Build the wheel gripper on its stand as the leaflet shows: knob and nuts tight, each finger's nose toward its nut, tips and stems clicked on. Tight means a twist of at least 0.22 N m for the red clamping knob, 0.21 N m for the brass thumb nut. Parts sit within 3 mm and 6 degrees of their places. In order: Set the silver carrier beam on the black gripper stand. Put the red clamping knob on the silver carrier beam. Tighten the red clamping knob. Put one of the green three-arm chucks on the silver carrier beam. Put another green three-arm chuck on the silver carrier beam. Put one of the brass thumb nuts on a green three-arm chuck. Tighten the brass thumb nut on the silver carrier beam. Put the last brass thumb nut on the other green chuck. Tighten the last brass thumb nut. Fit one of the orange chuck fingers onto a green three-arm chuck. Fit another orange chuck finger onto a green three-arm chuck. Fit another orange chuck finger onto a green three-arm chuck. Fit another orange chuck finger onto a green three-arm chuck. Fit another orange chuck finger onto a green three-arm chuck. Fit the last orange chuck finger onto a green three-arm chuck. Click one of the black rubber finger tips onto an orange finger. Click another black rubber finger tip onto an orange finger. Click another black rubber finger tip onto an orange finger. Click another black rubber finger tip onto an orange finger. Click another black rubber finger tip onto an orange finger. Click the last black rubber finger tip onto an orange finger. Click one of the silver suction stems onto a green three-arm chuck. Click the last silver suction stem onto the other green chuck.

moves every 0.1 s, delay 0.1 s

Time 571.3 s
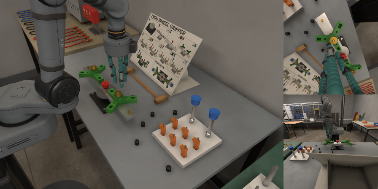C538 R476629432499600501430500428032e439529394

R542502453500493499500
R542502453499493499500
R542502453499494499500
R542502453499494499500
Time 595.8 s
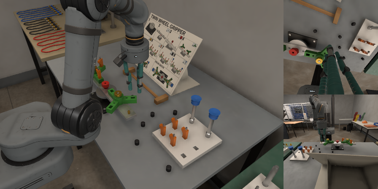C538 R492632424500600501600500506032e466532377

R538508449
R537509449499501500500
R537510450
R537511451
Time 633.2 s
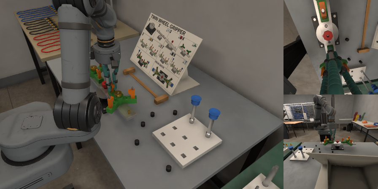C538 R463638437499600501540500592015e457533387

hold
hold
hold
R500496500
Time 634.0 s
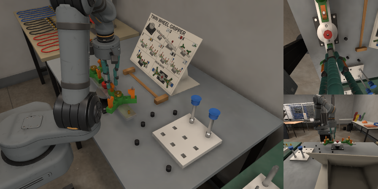C538 R463631437499600501539499592026e456532385

R516474512499501500500
R527486519
R536497526499501500506
R536514525
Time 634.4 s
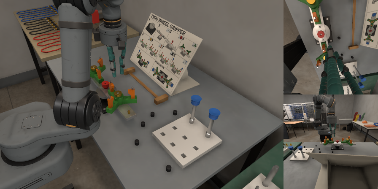C538 R472622443499600500540500591026e458532386

R530532521500501499500
R522547516501502499500
R514557511501502499500
R508556505
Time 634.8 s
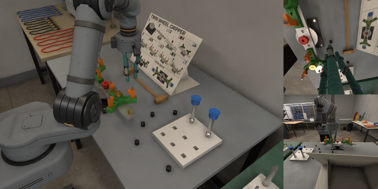C538 R484637452499600499543501590032e465539400

R503548502501501499500
R501534500
R499521500
R499511500
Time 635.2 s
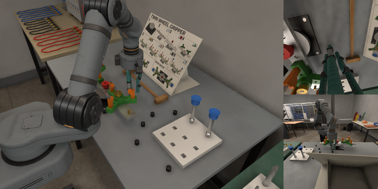C538 R485656453500600499543501590032e469547407

hold
R500501500
hold
hold
R500503500
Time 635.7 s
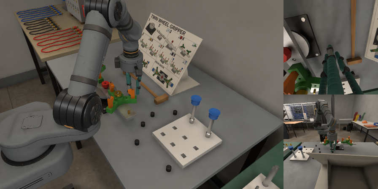C538 R485657453500600500543500590032e469548408

R500507500500501500500
R499512500
R499514500
R500512499
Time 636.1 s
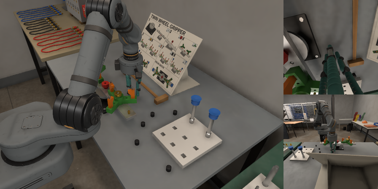C538 R485661453500600500544500590032e470549409

R500508500500501500476
hold
hold
hold
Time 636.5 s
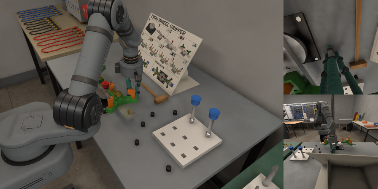C538 R485664453500600500545500589024e470551411

hold
hold
hold
hold
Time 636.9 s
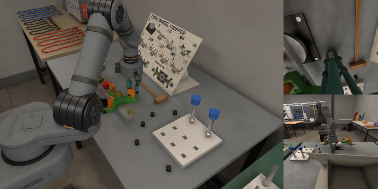C538 R485664453500600500545500589017e470551411

R500499500
R500494500
R500487500
R498474500
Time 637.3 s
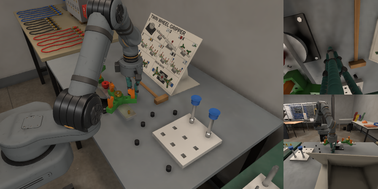C538 R485662453500600500545500589016e470551410

R493462501
R483453504
R472449508
R461452511
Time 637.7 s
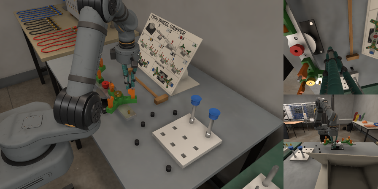C538 R480645454500600501545499589016e466543405

R453458512
R449465513
R449471514
R455480512
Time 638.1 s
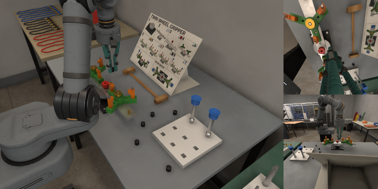C538 R460627459500600500545499589016e455537403

R464489509
R478500506
R490506503
R497506501
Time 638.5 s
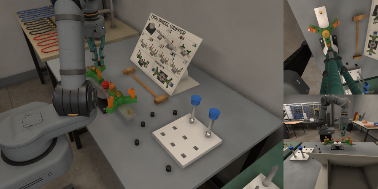C538 R447624463501600499545500589016e448536406

hold
hold
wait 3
R499501500
R499502500501500501500
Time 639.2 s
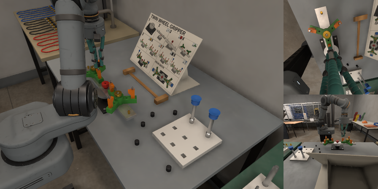C538 R446625463500600500545500589016e448536406

R499503500
R500504499
R500505500
R499505500
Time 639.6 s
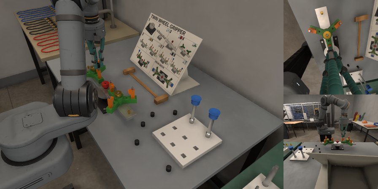C538 R446626463499600501545500589016e448536406

R500504500e502504501
R500504500
R500505500500500500500
R500505500
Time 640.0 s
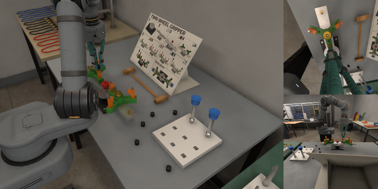C538 R446628463499600501545500589016e448537406

R500505500
R500506500
R500506500
R500507500
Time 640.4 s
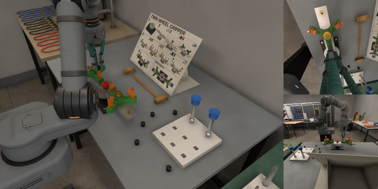C538 R446629463500600501545499589016e448537406

R500507500
hold
R500502500
R500500500
hold
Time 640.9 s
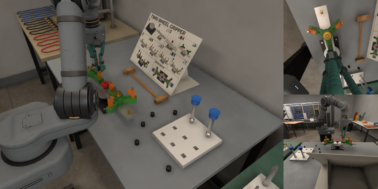C538 R446630463500600501545500589016e448538407

hold
R500500500500500500515
R500500500500500500511
hold
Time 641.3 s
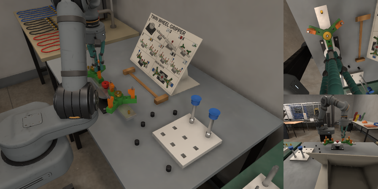C538 R446630463500600500545500589018e448538407

hold
R500498500
R500493500
R502487500
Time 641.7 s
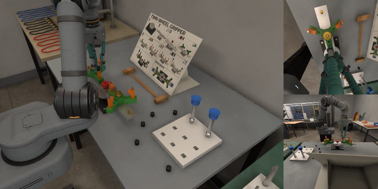C538 R446629463500600500545500589028e448538407

R505482499
R512484499
R526494498499502500500
R540504498499503500504
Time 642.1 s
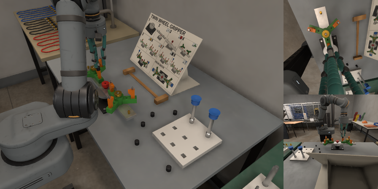C538 R449623463499600501545500589028e449536405

R550514497500504500500
R556520494500505500500
R557523489500506500500
R554524484501506499500
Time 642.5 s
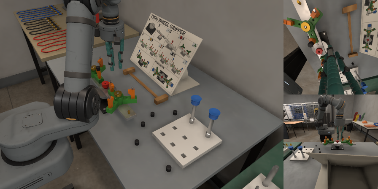C538 R469628461499600500550501587032e458539405

R550525475501506499500
R545524466500506499500
R539524459500505499500
R533524455500505500500
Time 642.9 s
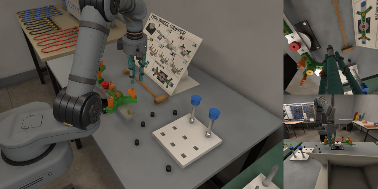C538 R491639450499600500558501582032e470542401

R528524452500506500500
R525524455500505499500
R520524464500503499500
R514521475500502500500
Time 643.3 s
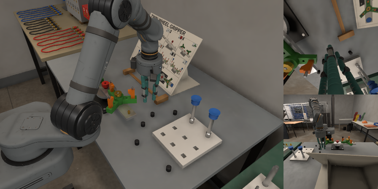C538 R504650430499600500564500577032e478542390

R507517486
R503511495
R500505499
hold
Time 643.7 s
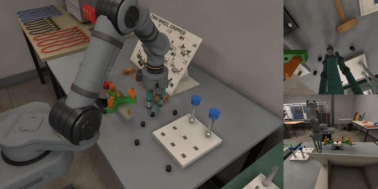C538 R508657423499600500565500576032e482544388

hold
hold
hold
R500503500500501500500
R499507500
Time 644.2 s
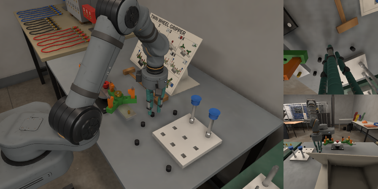C538 R508658423500600500566500575032e482544388

R499512500
R499514500500500499500e503509504
R500511500e502508502
R500507500500501500476
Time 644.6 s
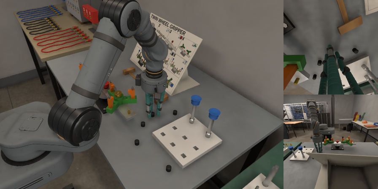C538 R507663423500600500566500575032e483547389

hold
hold
hold
hold
